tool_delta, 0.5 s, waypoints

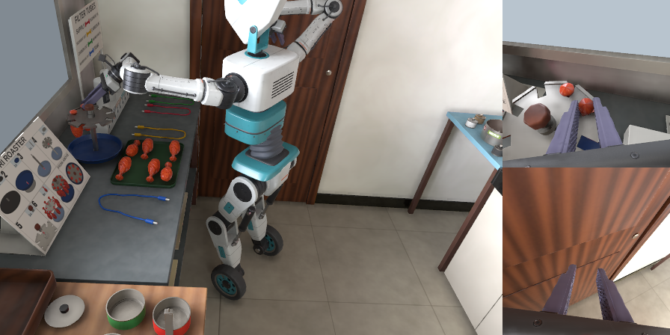R 199 594 1978, 35 71 61, 86 0 -51, 36. L -612 772 1440, -69 67 -29, -39 -1 92, 24. Base. Camera 1793, 6 58 81, 100 -10 0

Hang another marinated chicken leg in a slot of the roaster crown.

R500500500 L499499500501500501511 B500500500
